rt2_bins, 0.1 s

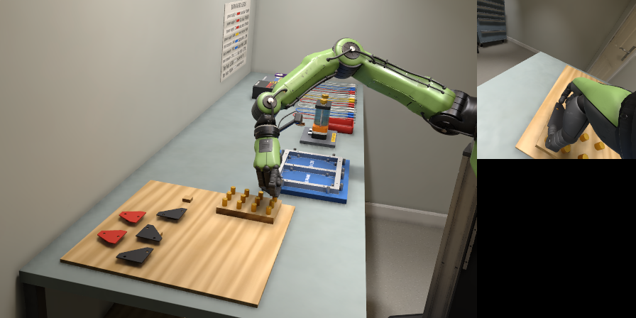R 529 -456 71, -9 21 -97, 92 39 0, 33, tips 16 14 110, 15 79 111, 6 45 65, -10 43 57. Base. Camera 1541 71 592, -79 -50 -36, -56 82 7

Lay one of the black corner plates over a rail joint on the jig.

0 128 128 128 128 128 128 209 128 128 128 128 128 128 128 128 128 128 128 128 104 128 128
